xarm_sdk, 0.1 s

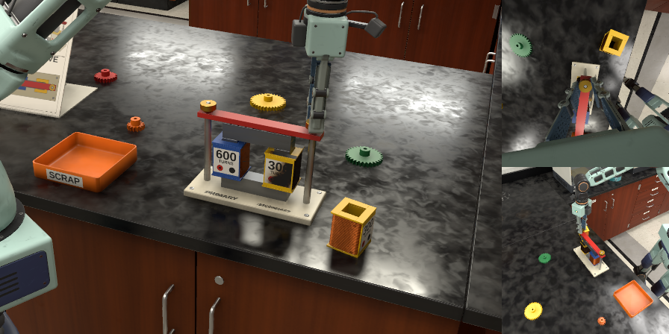R 603 -78 188, 0 0 -100, -65 -76 0, 27. Base. Camera -178 -747 649, 60 64 -48, 74 -67 5
arm.set_servo_cartesian([603.5, -77.8, 188.2, 180.0, 0.0, -40.7])
arm.set_gripper_position(165)
base.move(0.0, 0.0, 0.0)

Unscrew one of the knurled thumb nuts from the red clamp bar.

arm.set_servo_cartesian([604.3, -77.9, 187.2, 180.0, -0.1, -40.5])
arm.set_gripper_position(1)
base.move(-0.1, -0.1, 0.0)
